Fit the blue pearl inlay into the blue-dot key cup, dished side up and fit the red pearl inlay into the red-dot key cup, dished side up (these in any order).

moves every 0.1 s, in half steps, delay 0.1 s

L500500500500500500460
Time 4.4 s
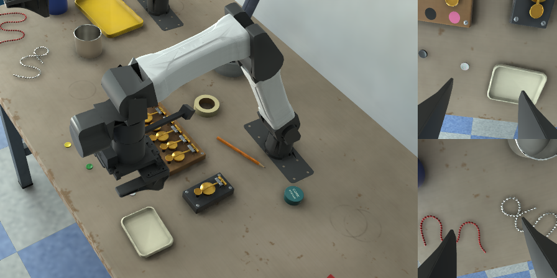C548 R414712541503600501553499415075 L492713416501600502553501415075

L495502505500502500460
L487506514498506502460
L474512533498514504478
L455520562497522506500
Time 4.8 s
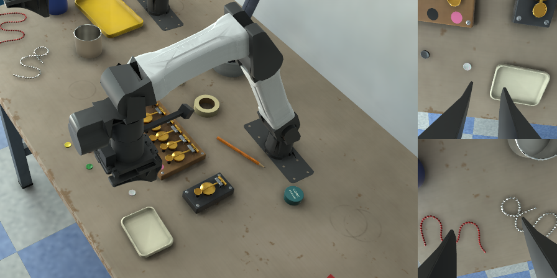C548 R414712541503600501553499415075 L490714417500600501550501414028

L441524579497528508500
L434526588495532511500
L435524580495532509500
L442526571497530506500
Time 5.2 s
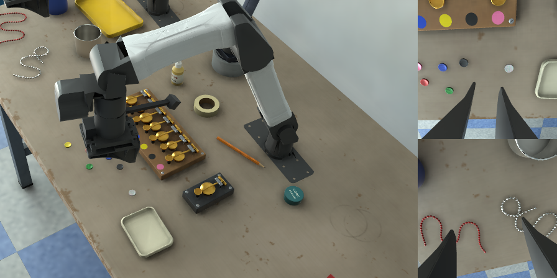C548 R414712541503600501553499415075 L478718432494600499532501405028

L452530554496524504500
L464528538496518504500
L473526523498510504500
L479528512
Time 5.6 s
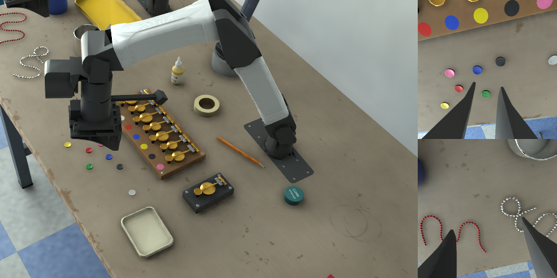C548 R414712541503600501553499415075 L470723442490599498518500402028

L486530504
L492526499
L498518498
L500510498
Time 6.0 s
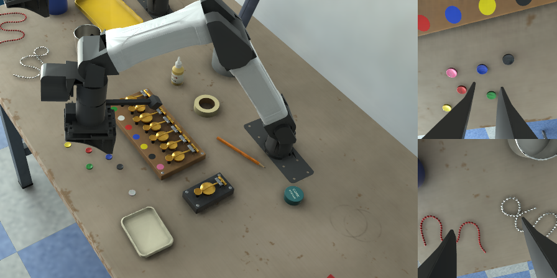C548 R414712541503600501553499415075 L467727443489599498517500402028

L500506502500502498500
hold
hold
L498510500
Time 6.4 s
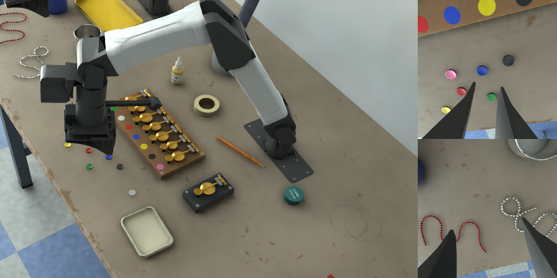C548 R414712541503600501553499415075 L467728443489599498517500401028

L496520504498504498500
L497530508498506498500
L499536512498506498500
L499538510500504498500
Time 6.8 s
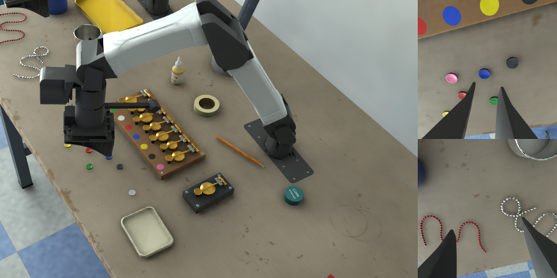C548 R414712541503600501553499415075 L466731444489599498515499401028

L499536506500504498500
L498532502
L500528500
L502520500
